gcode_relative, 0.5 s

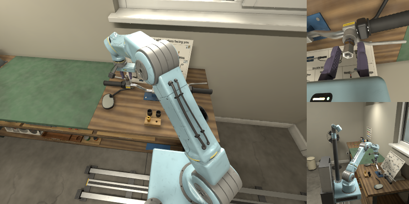R 525 427 153, 0 0 -100, 2 100 0, 35. Base. Camera 12 193 647, 58 7 -81, 12 -99 0

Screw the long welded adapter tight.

G91 G1 X-15.0 Y-10.2 Z-0.3 A0.0 B0.0 C62.2 S34.7
